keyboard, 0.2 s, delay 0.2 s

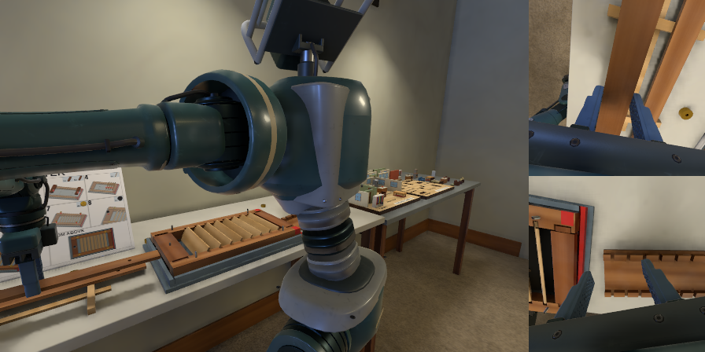R 74 226 1014, 0 100 1, 52 -1 85, 63. L -454 301 438, -1 100 1, -57 -1 82, 35. Base. Camera 388, 0 19 98, 100 0 0

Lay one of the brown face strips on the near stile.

L> d40 r3 w25 x35
